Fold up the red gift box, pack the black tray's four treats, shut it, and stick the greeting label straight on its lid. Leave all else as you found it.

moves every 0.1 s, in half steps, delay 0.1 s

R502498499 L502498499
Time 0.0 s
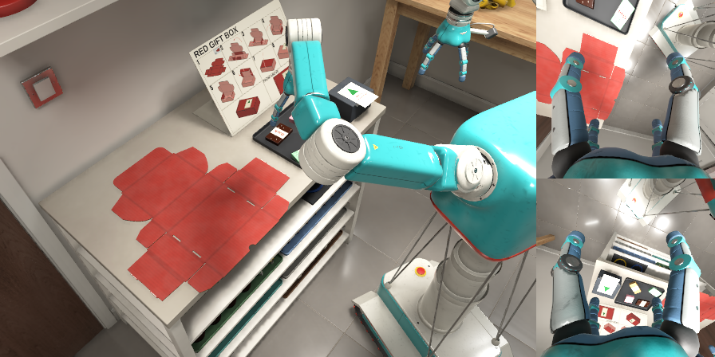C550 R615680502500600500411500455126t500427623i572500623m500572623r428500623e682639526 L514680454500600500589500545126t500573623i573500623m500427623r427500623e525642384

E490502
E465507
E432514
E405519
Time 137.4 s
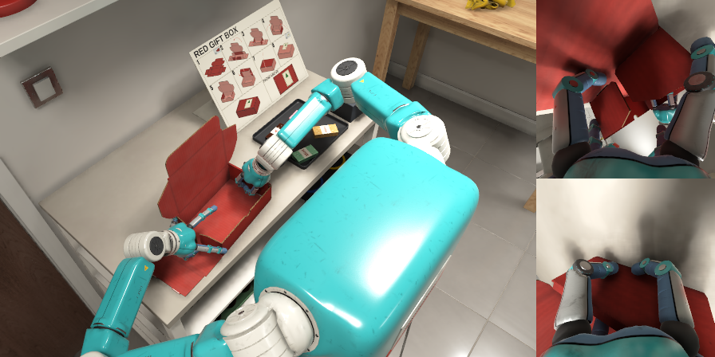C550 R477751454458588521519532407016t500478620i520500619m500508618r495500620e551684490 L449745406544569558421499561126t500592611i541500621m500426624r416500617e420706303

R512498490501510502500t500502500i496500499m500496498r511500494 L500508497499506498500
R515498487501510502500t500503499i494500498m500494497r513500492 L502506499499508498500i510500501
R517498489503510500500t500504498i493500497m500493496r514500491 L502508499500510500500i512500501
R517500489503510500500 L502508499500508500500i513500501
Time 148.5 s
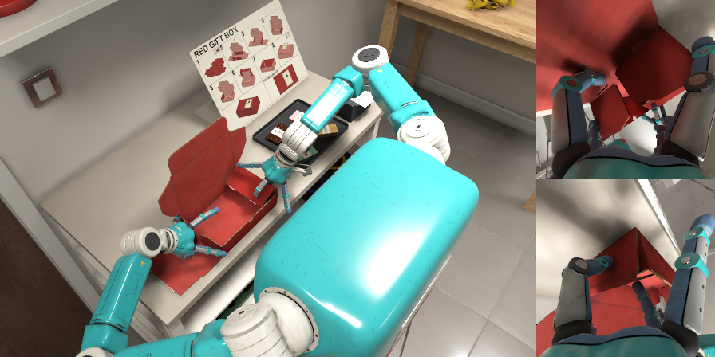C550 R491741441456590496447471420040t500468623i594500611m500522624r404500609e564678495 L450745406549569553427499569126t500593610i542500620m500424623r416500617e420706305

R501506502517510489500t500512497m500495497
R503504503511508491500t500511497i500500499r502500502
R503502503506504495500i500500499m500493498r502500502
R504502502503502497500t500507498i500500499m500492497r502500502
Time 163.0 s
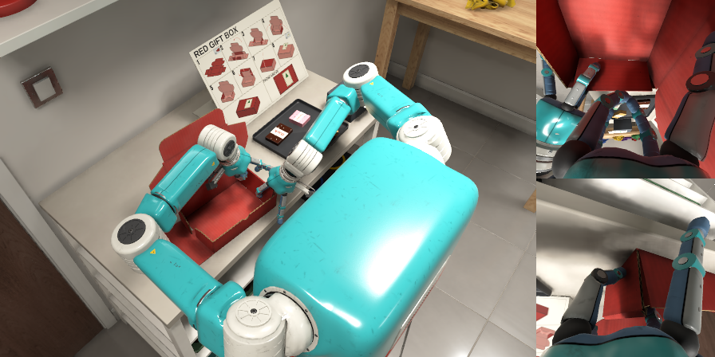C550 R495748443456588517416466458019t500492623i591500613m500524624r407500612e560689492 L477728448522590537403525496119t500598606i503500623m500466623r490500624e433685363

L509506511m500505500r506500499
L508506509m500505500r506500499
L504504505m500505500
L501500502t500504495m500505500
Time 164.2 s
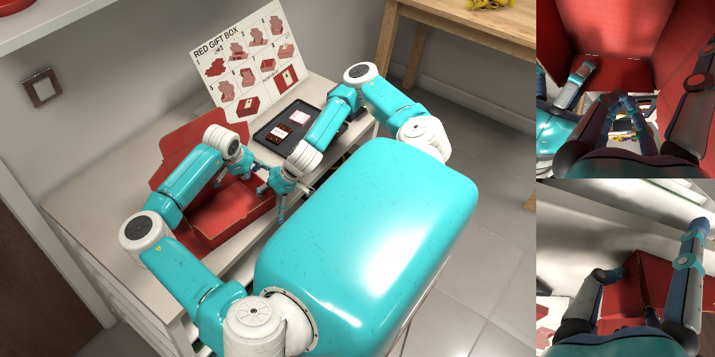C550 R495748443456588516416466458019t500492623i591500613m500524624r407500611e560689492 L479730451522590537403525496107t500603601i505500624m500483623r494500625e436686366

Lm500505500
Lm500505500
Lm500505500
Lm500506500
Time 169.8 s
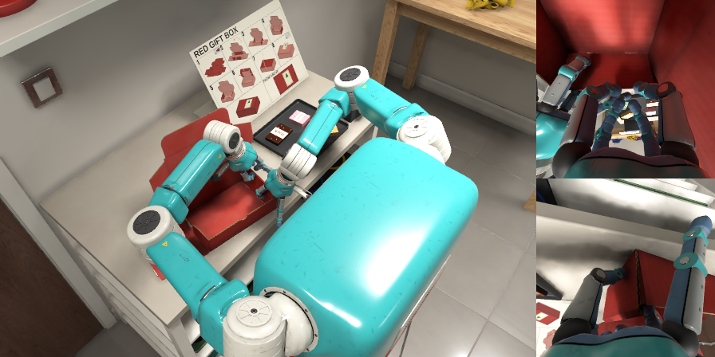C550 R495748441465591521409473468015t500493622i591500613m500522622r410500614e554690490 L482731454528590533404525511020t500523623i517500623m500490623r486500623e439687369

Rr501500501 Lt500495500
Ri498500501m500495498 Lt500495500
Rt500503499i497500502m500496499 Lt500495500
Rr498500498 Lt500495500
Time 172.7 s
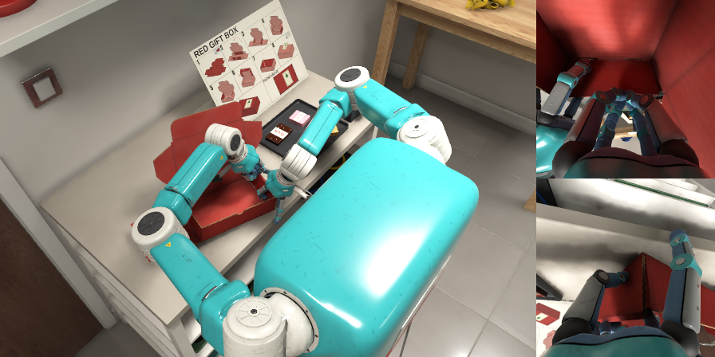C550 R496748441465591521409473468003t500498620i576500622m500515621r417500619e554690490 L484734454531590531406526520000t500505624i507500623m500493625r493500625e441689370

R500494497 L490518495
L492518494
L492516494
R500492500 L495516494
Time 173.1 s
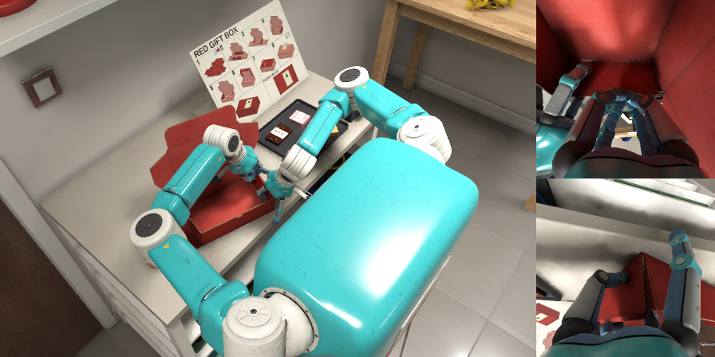C550 R495749441465591521409473468004t500498620i576500622m500515621r417500619e554690489 L483734453531590532406526520000t500505624i507500623m500493625r493500625e440689369

Rt500522481m500466472r499500499 L496516495m500514492
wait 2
R502494499 L496518495
R502496499 L496520495
R502498499
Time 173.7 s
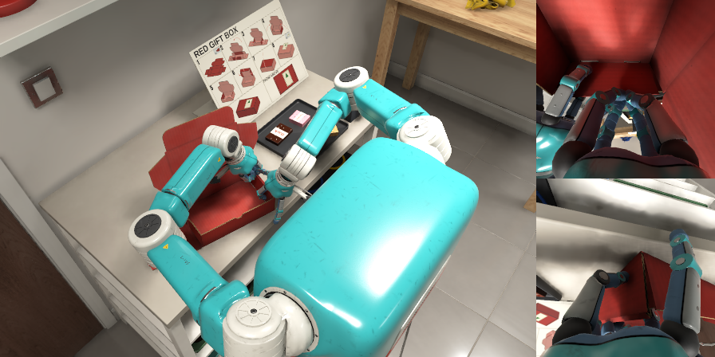C550 R495749441465591521409473468003t500498620i576500622m500515621r420500620e554690489 L483734453531589532406526520000t500505624i507500623m500493625r493500625e440689369

R502500499 L496522495
R502502499 L496524495
L496526495
R500502500
Re498496501
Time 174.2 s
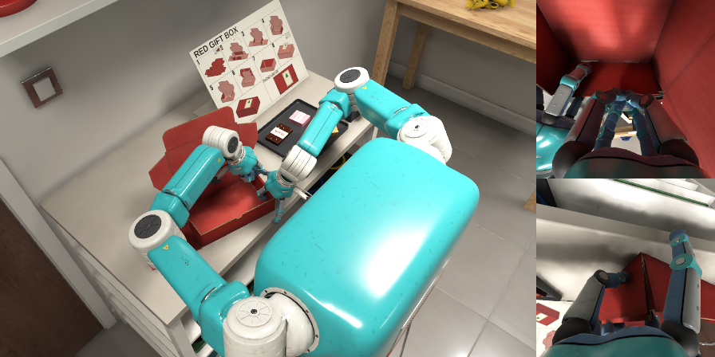C550 R495749441465591522409473468003t500499620i576500622m500515621r420500620e554691489 L483734453531589532406526520000t500505624i507500623m500492625r493500625e439689368

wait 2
Rt500519485i499500500m500468474
Rt500514490m500474482
R502500499t500510494m500479487
Rt500508496m500482490
R500500500t500507497m500485492
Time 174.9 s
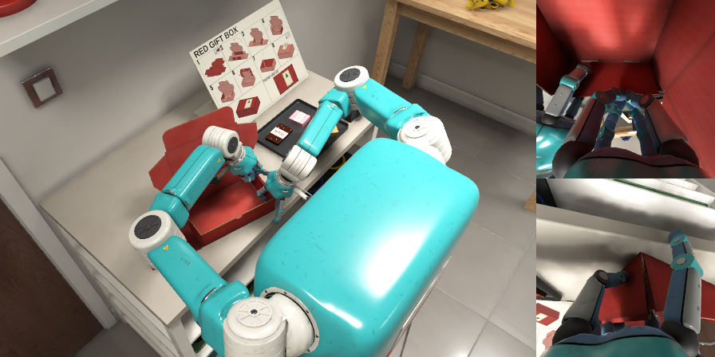C550 R495749441465591522409473468004t500498620i575500622m500515621r420500620e554690489 L483734453531589533406526520000t500505624i507500623m500492625r493500625e439689368

Rt500505497m500488493 L496524495
Rt500503498m500491495 L496522495
Rt500501500m500494497 L496520495
Rt500499501i502500499m500496498r495500497 L496518495
Ri503500499r494500496 L496516495
Ri505500498m500497498r494500496 L495514494
Rt500501500i505500498m500497499r495500496 L495512494
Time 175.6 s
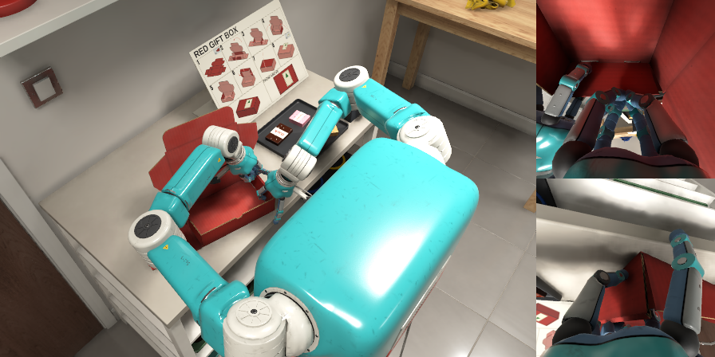C550 R495749441465591521409473468008t500496622i578500621m500517622r417500619e553690489 L483734453531589532406526520000t500505624i507500623m500492625r493500625e439689369

Ri505500497r495500496
Rt500503498m500495498 L495508494
Ri502500499m500495498
Rt500501500m500496499 L493508495
Ri502500499m500497499r495500496
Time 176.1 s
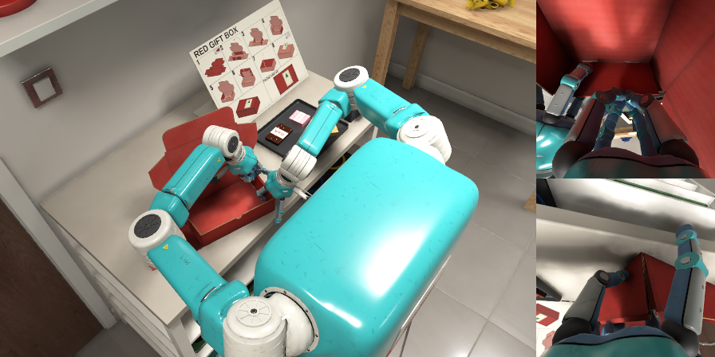C550 R495749441465591521409473468007t500496622i583500618m500517622r416500618e553690489 L483734453531590532405526520000t500505624i507500623m500493625r493500625e439689369

Ri502500499r494500496
Rt500500499i503500498
Rt500499500m500497499
Ri503500498m500498500r496500497 L495506497
Rt500501500i503500498m500497499
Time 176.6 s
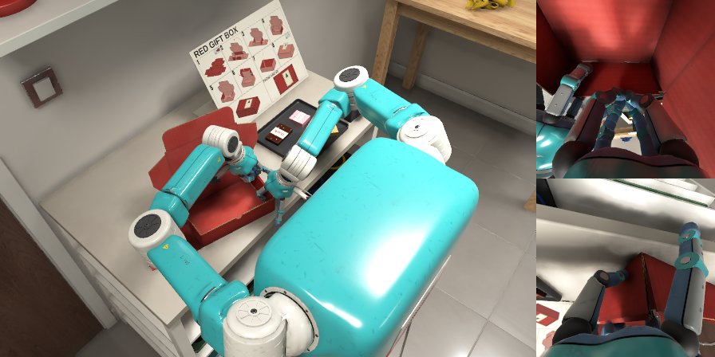C550 R495749441465591521409473468008t500496622i585500617m500518622r411500615e553690489 L483734453531590532405526520000t500505624i507500623m500493625r493500625e439689369

Rt500502499i501500499m500496499 L496504495
hold
Rt500501499m500498499 L496502498
Rt500499500i502500499
Ri503500498m500499500r499500499
Rt500501500m500497499 L497500497
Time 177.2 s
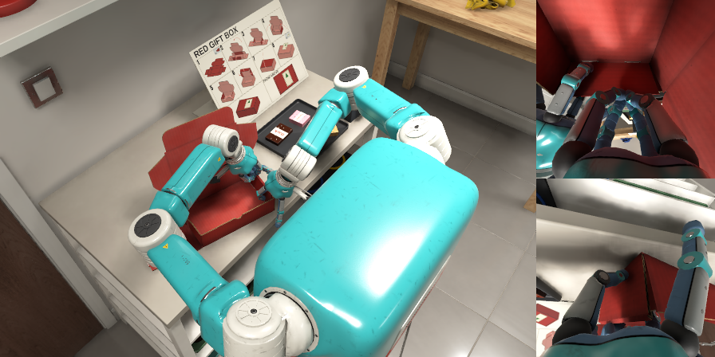C550 R495749441465591521409473468009t500496622i588500615m500518622r409500613e553690489 L483734453531590531405526520000t500504624i507500623m500493625r493500625e440689369

Rt500502499i501500500m500496498
Ri499500501m500496498r499500499
Ri497500502m500496499r499500499
Ri499500500
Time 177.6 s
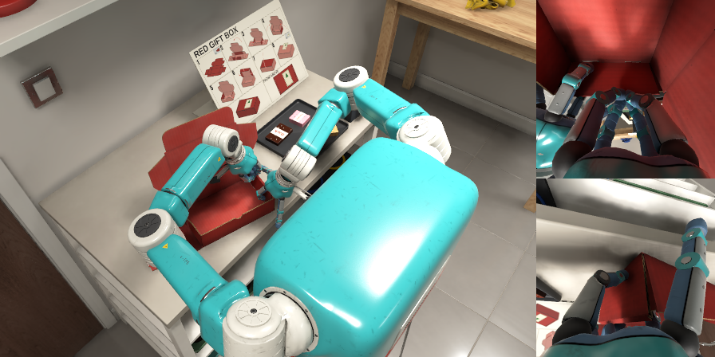C550 R495749441465591521409473468008t500496622i588500615m500518622r411500615e553690489 L482734453531590531405525520000t500504624i508500623m500493625r493500625e439689369

Ri499500500 Lt500494497i494500497m500510495r510500495
Ri499500500 Li495500497r509500495
Ri499500501
Li495500497r509500495
hold
Lt500495496r509500495
Rt500501500
L499502498r508500495
Ri501500499m500497499 L499506498t500495497
Rt500501500m500498499 L499508498i495500498r508500496
Rt500499500i503500498r496500497 L499512498i496500498
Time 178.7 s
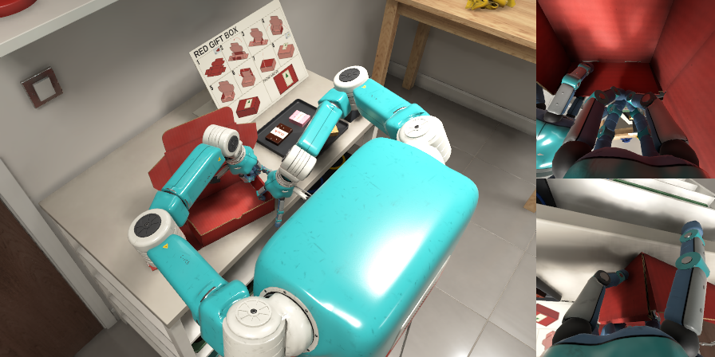C550 R495749441465591521409473468009t500496622i587500616m500518623r412500615e553690489 L483734453531590531405525520000t500505623i508500623m500493625r492500624e440689369

Ri503500498m500499500r495500496 L497516500r508500496
Ri504500498 L497518500
R501498502i503500498 L499520498
Rt500501500i501500499m500497499
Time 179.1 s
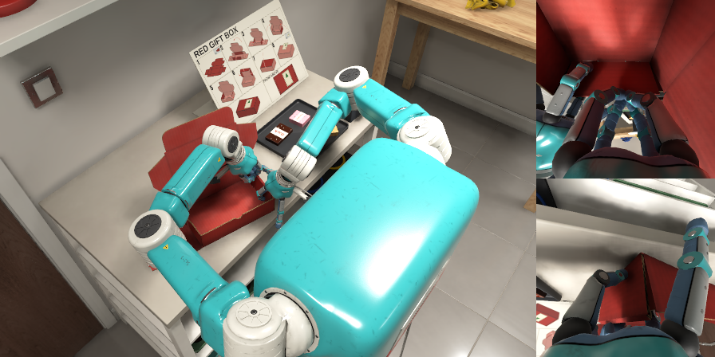C550 R495749441465591521409473468011t500495622i591500613m500519623r409500613e553690489 L483734453531590532405526520000t500505623i509500623m500493625r492500625e440689369

Lr507500496
Rt500492501i505500496m500492500r497500497
Rt500493501m500494500r495500495 Li496500498
Rt500501500m500498499 Lt500496497
Rt500516492i499500500m500482489r497500497
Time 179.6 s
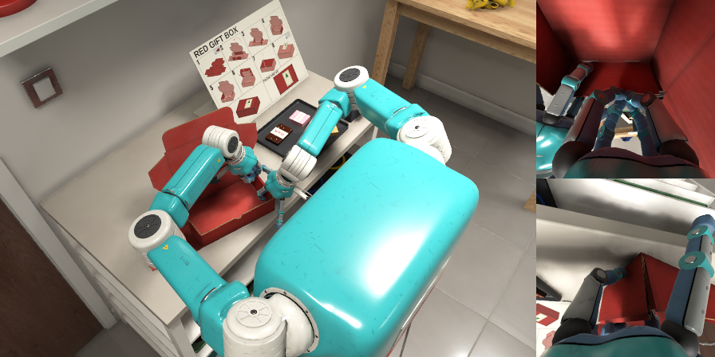C550 R495749441465591521409473468014t500490623i595500610m500517624r409500613e554690489 L483734453531589532406526520000t500505623i509500623m500493625r492500624e439689369

Rt500526482i496500503m500468475r499500500
Rt500526477i495500504m500462466r502500502
Rt500523480i495500504r504500503
Rt500522481i495500504r505500504 Li497500499m500509496
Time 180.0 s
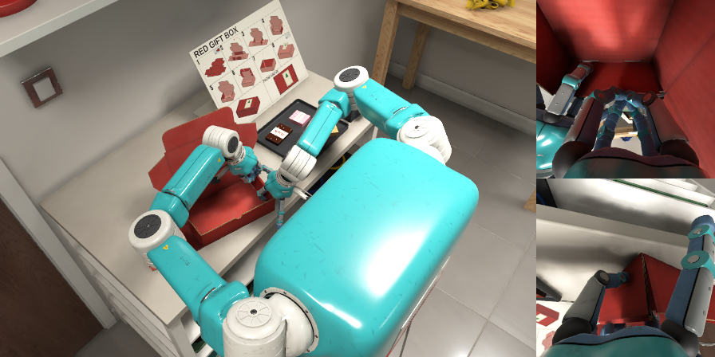C550 R495749441465591521409473468004t500499620i593500611m500516622r408500613e554690489 L483734453531589532406526520000t500505623i508500622m500494624r492500624e440689369

Ri495500504r505500503 Lr506500497
Rt500521482i494500504r504500503
Ri494500504r503500502
Ri494500504r504500502
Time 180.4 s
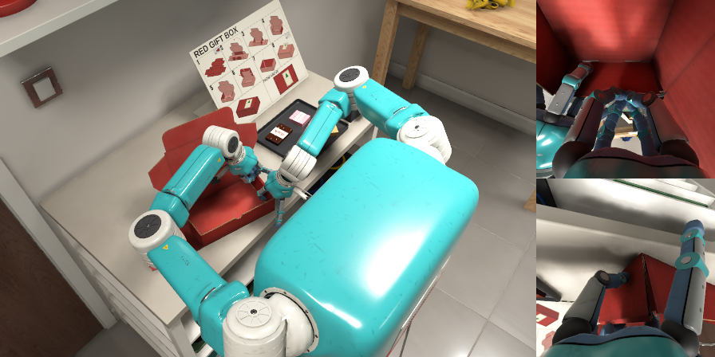C550 R495749441465591521409473468003t500499619i587500616m500516622r414500617e554690489 L483734453531589532406526520000t500505623i508500622m500494624r492500624e440689369

Ri494500503r502500501
Ri496500502r502500501 L497514500
Rr503500502 L500504500
Ri497500501 L500496500
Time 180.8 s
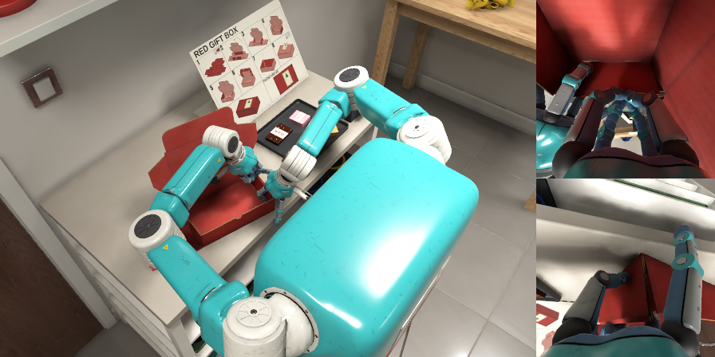C550 R495749441465591521409473468003t500499620i580500620m500516622r418500619e554690489 L483734453531590532406526520000t500505623i508500622m500494624r492500624e440689369

L501490502
Ri497500501r500500499 L505486503i497500498
L511490504t500497498
Rt500519485i498500501m500465472r501500500 L511498504i497500498
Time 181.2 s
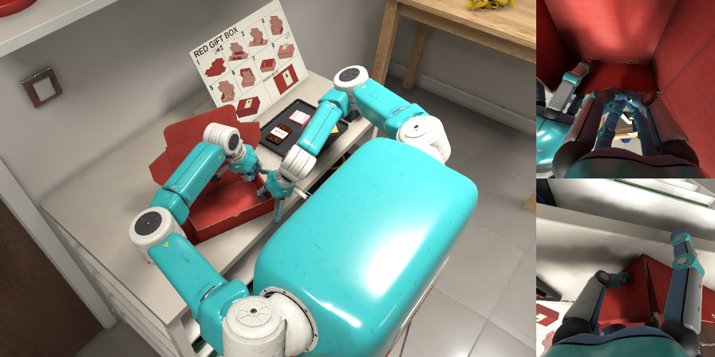C550 R495749441465591521409473468003t500500619i576500621m500516622r420500621e554690489 L483733453530590531405525520000t500505623i509500623m500494625r491500624e440688370

Rt500513491i497500501m500471480r505500502 L506504500
Rt500508495i496500502m500479487r506500503 L502506499
R502500499t500507496i498500501m500480489 L500506497
R502502499t500508495i501500500 L499508498
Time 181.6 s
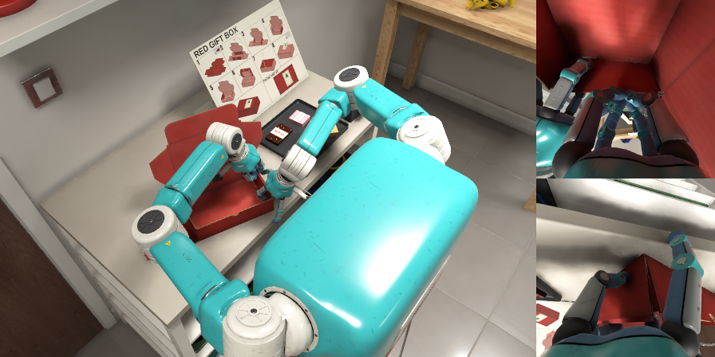C550 R495749441465591521409473468004t500499620i574500622m500516622r424500621e554690489 L484733454530590531405525520000t500506623i509500622m500495624r491500624e441688370

L497508497t500496498
R502504499t500511492m500476484r499500500 L496512495r506500497
Rt500514490m500472481r499500499 L496516495
R502504499t500516488m500469477 L495518494
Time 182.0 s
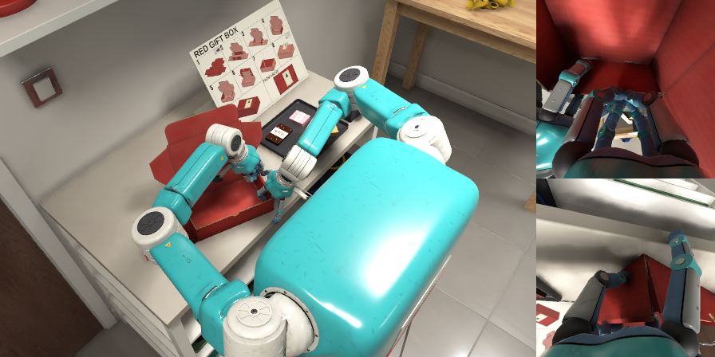C550 R495749441465591522409473468004t500499620i575500622m500516622r426500623e554690489 L484734454531590532405525520000t500506623i509500622m500495624r491500624e441689370

Rt500518486m500466473
Rt500520483m500463468
Rt500521482m500462466
hold
L496516495
R502500499 L497510497
L499506498
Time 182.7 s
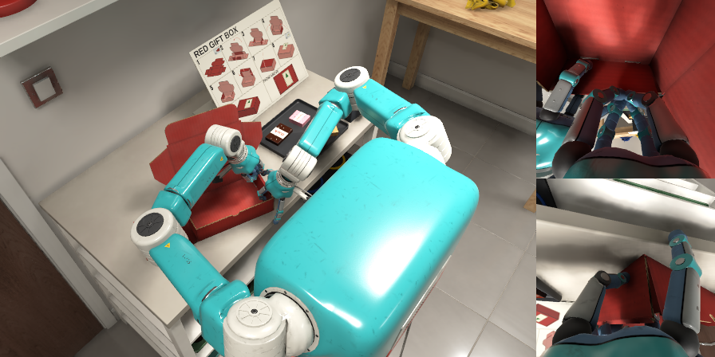C550 R495749441465591522409473468003t500500619i575500622m500516622r425500622e554690489 L484734454531589532405526520000t500506623i509500622m500494624r491500624e440689369

R502498499 L502502499
R502498499500496500500 L500500497498494501500
R502498499502492499500 L495500494498486501500
R500498500500488497500t500518485m500465470 L492500491498482501500
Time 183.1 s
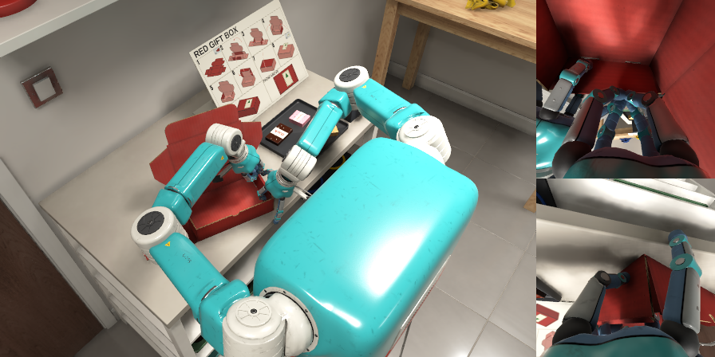C550 R495749441465591521410473467003t500500620i575500622m500516622r425500622e554690490 L484734454530590532405526518000t500506623i509500622m500494624r491500624e441688370

R500498500500486497500t500517487m500466472 L489502491498480501500
R501498502500486497500t500518486m500465470 L489502491500478500500
R503498503500488497500t500520483m500462466 L488502489500478503500i496500499r505500497
R503500503502488499500 L487502488498480501500
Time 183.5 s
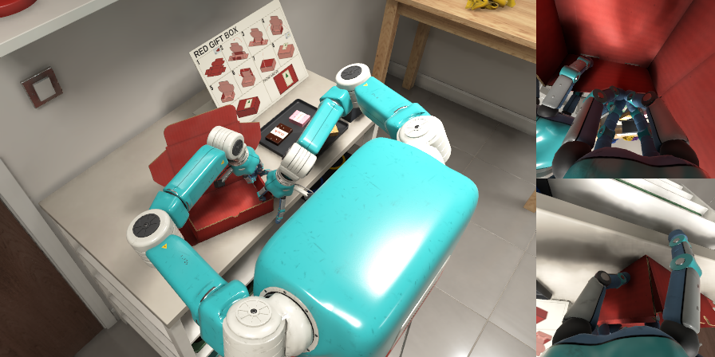C550 R495749441464592518413474458003t500500620i575500622m500516622r425500622e555688490 L483734453526590536404526504000t500505623i509500622m500493625r491500624e438688368

R503500503503486497500m500462465 L488504486498480501500r505500497
R503498503502486496500 L488504486498478501500m500511494
R501498502500488497500 L494498490500478500500t500497497
R502500499500490500500 L498494494500486500500
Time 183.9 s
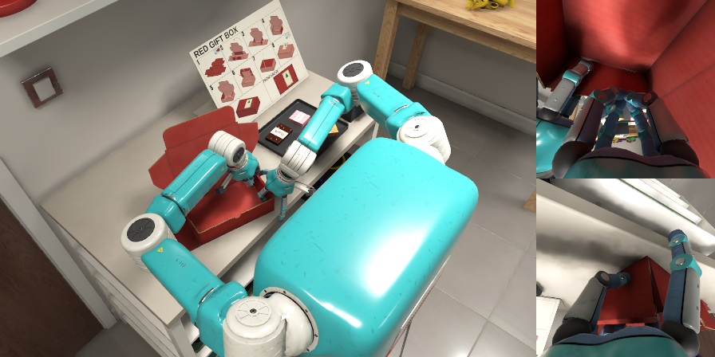C550 R495749442465592515417477449002t500500619i575500622m500516622r425500622e556687491 L480734450519590539404525488000t500505623i509500623m500494625r491500624e436689366

R502500499 L500488497t500497498i496500498
L500482497
L502480499
L501484504500504500500t500497498
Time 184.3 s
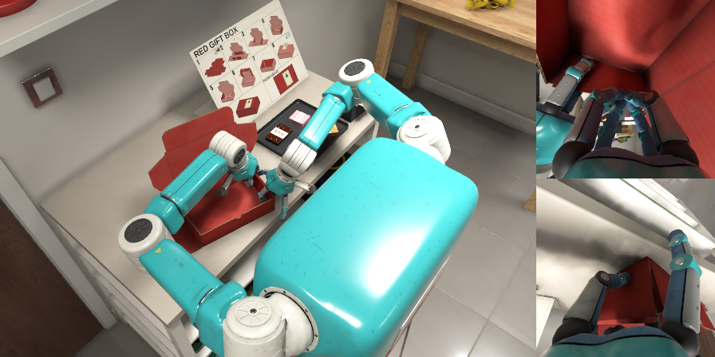C550 R495749442464592514419477446002t500500619i575500622m500516622r425500622e557686491 L480732449517590540405526482000t500506622i509500623m500495624r491500624e435688365

L502488509503510500500
L503490513504516499500
L501492517503520497500
L502496512503516497500
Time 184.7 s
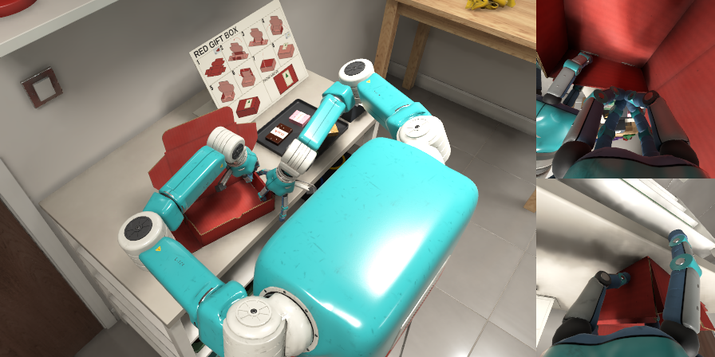C550 R495749442464592514419477446002t500500619i575500622m500516622r425500622e557686491 L480730451520589540404526490000t500506622i509500623m500495624r491500624e436687366

hold
hold
L500496500
R502498499502492499500 L498498501
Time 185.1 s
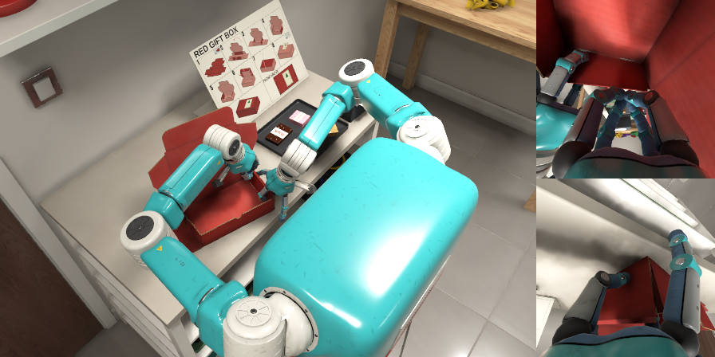C550 R495749442464592514419477446002t500500619i575500622m500516622r425500622e557686491 L480730453524589540404527497000t500506622i509500623m500495624r491500624e436687366

R500498500502484499500 L497498503r505500497
R500500500500480500500 L497498503
R500500500500480500500 L497498503
R500498500500480500500 L497498503
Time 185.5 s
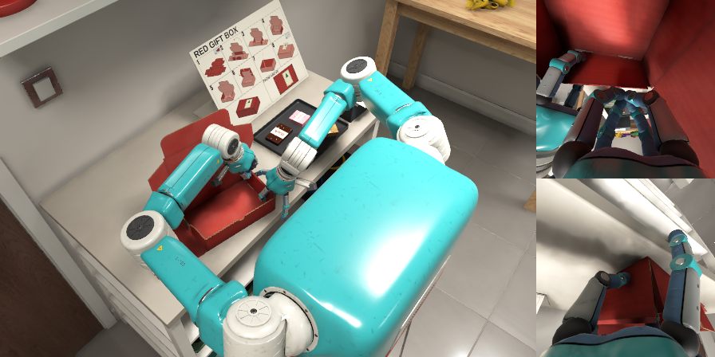C550 R495749442463592510426477437002t500500619i575500622m500516622r425500622e558685492 L479730454524589540404527497000t500506622i509500623m500495624r491500623e437687366

R500498500500480500500t500519484 L497498503
R500500500500480500500 L497496503
R502500499500480500500 L497496503
R502498499 L498498501
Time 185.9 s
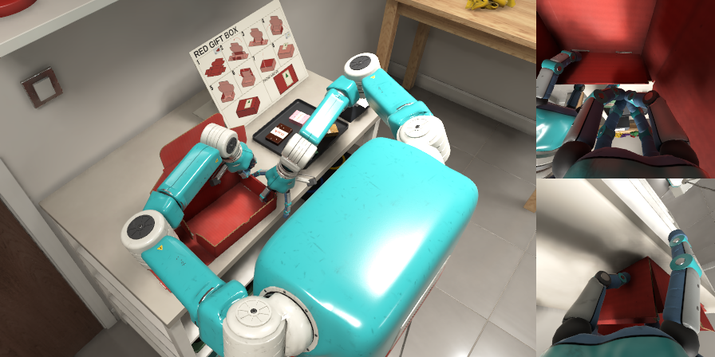C550 R495749442462592504436477427002t500500619i575500622m500516622r425500622e560683493 L478730454524589540404527497000t500506622i509500623m500495624r491500623e437687367

R502498499500496500500
hold
hold
L503504500
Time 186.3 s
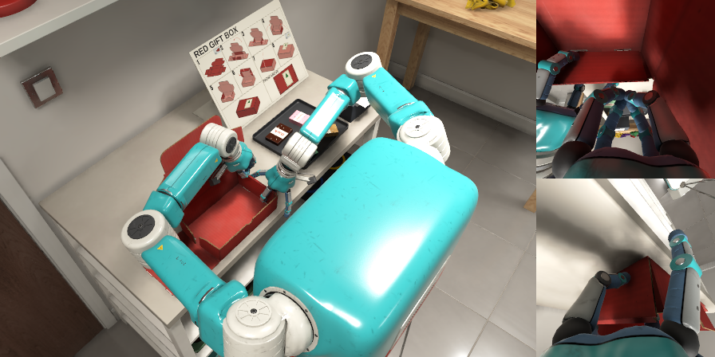C550 R495749442462592503438477425002t500500619i575500622m500516622r425500622e561682493 L478730455524589540404527497000t500506622i509500623m500495624r491500623e437687367

L505510503
L504512502m500507496
L502510499
L500508497
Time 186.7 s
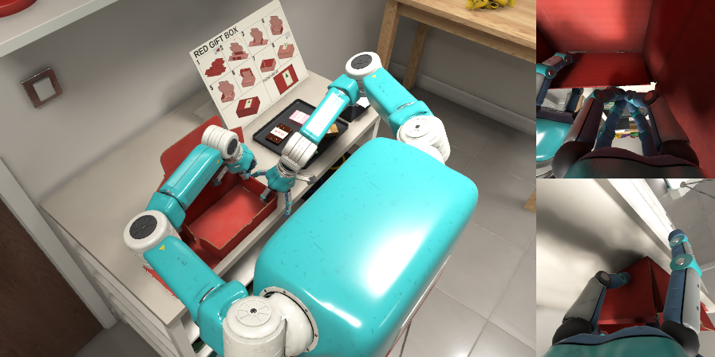C550 R495749442462592503438477425002t500500619i575500622m500516622r425500622e561682493 L478732455524589540404527497000t500506622i509500623m500495624r491500623e438688367

L500508497
L499510496
L496512495
L495516494i498500499
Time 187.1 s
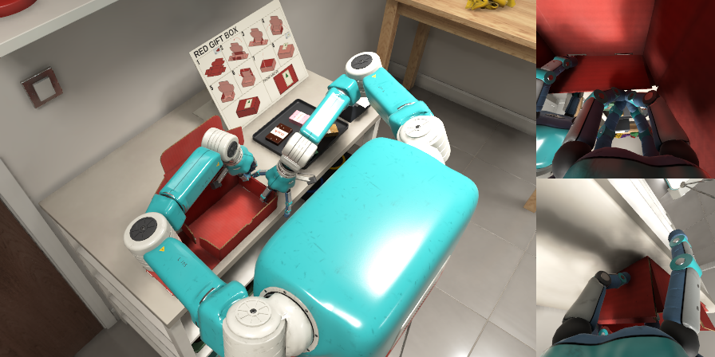C550 R495749442462592503438477425002t500500620i575500622m500516622r425500622e561682493 L478734455524588540404527497000t500506622i507500621m500494624r491500623e438689367

Rt500519485m500462464 L493518495i499500500
L493518495t500491495i492500496m500515491r513500493
Lt500480487i477500483m500530476r529500478
Lt500471477i467500468m500540458r539500461
Lt500471476i466500467m500540457r539500460
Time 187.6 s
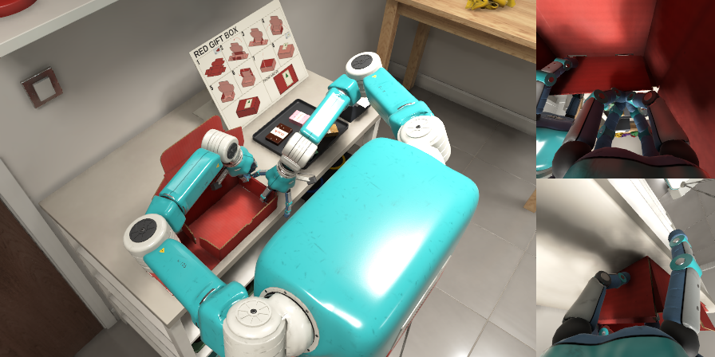C550 R495749442462592503438477425002t500500620i575500622m500515622r425500622e561682493 L479734455524588541404528497000t500504622i506500620m500496624r494500622e437690366

hold
R502502499 L492518496t500471476i465500467r539500461
R502504499 L490520495
L490522495r539500460
R502506499 L489524493t500471475i465500466
R502508499 L489526493r540500459
R502510499 L489528493496500501500t500475481i470500475m500535467r535500469
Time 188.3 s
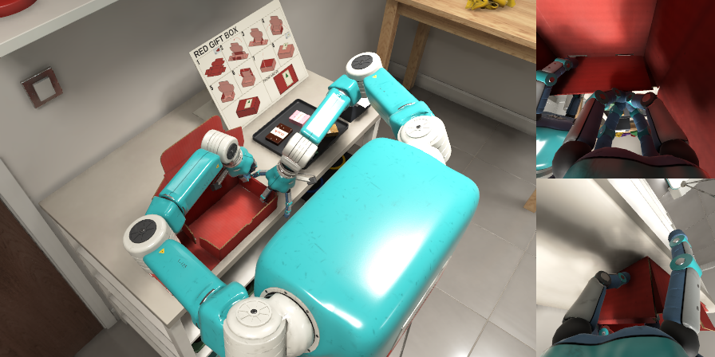C550 R495749442461592503438477425002t500500620i575500622m500515622r425500622e561682493 L478734454524588541404528497000t500504622i505500620m500496624r494500623e437690366

Lt500481487i477500484m500528477r528500479
Lt500487492i486500491m500520486r520500487
Lt500478483i474500479m500531472r532500473
Lt500471475i466500466m500539457r540500458
hold
L488528492m500539457
L488530492t500471475i465500466
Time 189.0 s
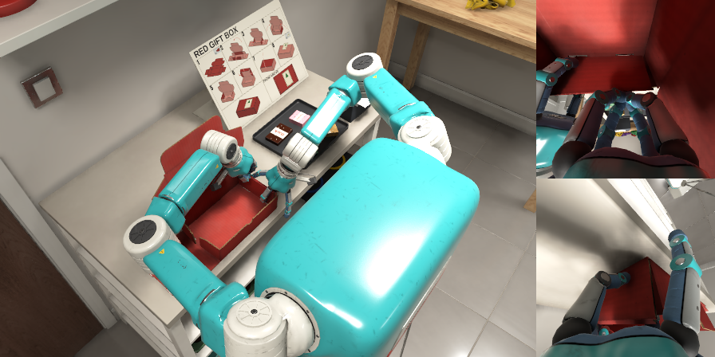C550 R495750442461592503438476425002t500500620i575500622m500516622r425500622e561682493 L478734454525588541404529498000t500504622i505500620m500495624r494500623e437690366

L488532492r540500458
L487534490t500470475m500540457
hold
L487536490
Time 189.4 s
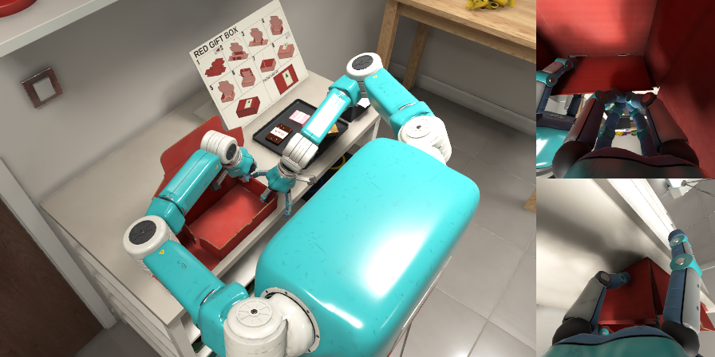C550 R495750442461592503438476425002t500500620i575500622m500516622r425500622e561682493 L478734454525587542404529498000t500504622i505500620m500495624r494500623e437690366

hold
hold
R502506499 L491526492
R502504499 L493514495
